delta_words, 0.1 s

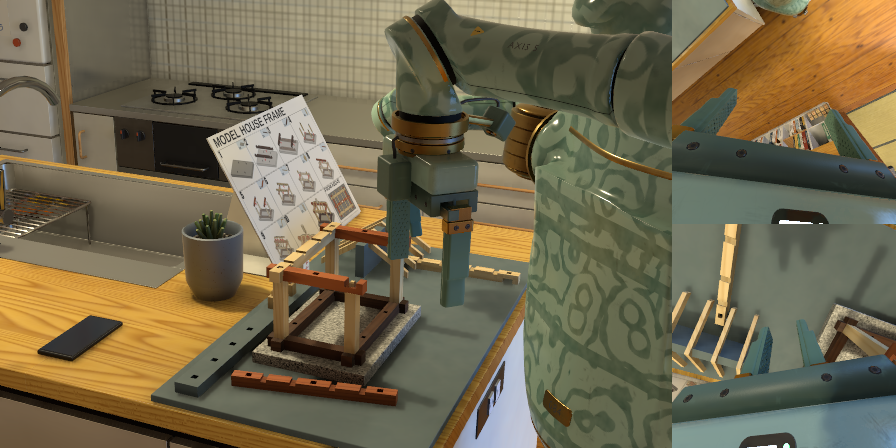R 143 588 1595, 16 99 0, 15 -2 -99, 32. L 87 353 837, 0 100 0, 35 0 -94, 110. Base. Camera 732, 0 34 94, 100 -1 0

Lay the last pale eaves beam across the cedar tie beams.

R right 37 down 26 away 32 cw 11 tipright 1 L right 0 B500500500
